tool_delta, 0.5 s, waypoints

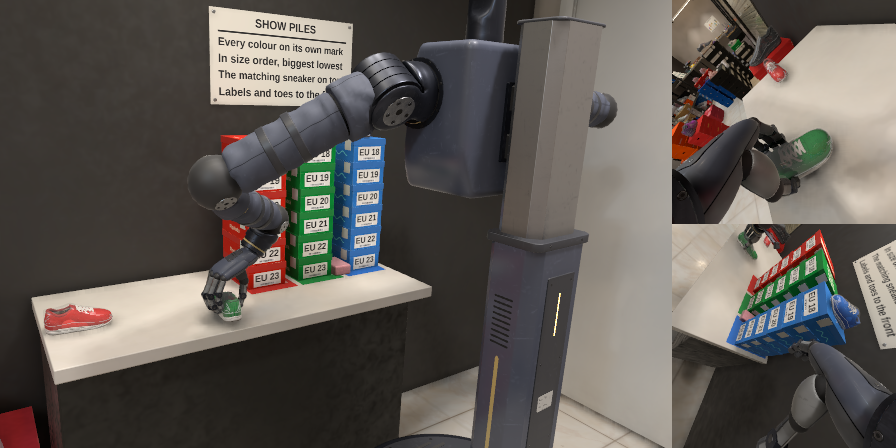R 302 185 1618, -3 93 37, -98 5 -20, 96, tips 15 -25 116, 21 118 116, 4 120 117, -12 120 113, -28 115 94. L -234 475 1162, 0 100 0, 89 0 45, 43, tips 15 -17 124, 21 -75 126, 4 -75 125, -13 -73 122, -28 -72 109. Base. Camera 508, 1 23 97, 100 -4 0

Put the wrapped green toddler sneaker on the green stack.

R500500500500500500499t499500500i500500500m500500501r500499501l500501499 L469456397500500568485t500485498i500508499m500504499r500502500l500500500 B500500500
